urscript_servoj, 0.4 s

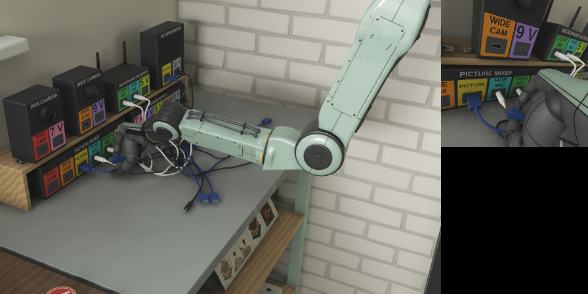R joints -7 11 85 -28 -52 65, 722 18 15, 38 16 -91, 71 -68 18, 1, tips 22 38 129, 25 63 131, 8 53 78, -14 50 70. Torso joints 693. Base. Camera -47 1004 707, 39 -80 -46, -90 -45 2
servoj([-0.1154, 0.1966, 1.4839, -0.4889, -0.9066, 1.1295])
rq_move(253)
set_thumb([0.022, 0.038, 0.129])
set_index([0.025, 0.063, 0.131])
set_middle([0.008, 0.053, 0.078])
set_ring([-0.014, 0.050, 0.070])
set_torso([0.693])
set_base([0.000, 0.000, 0.0000])

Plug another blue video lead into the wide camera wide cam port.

servoj([-0.1761, 0.1753, 1.5554, -0.5744, -1.0545, 1.2819])
rq_move(255)
set_thumb([0.022, 0.044, 0.127])
set_index([0.026, 0.056, 0.127])
set_middle([0.008, 0.053, 0.076])
set_ring([-0.014, 0.051, 0.068])
set_base([0.000, 0.000, -0.0002])
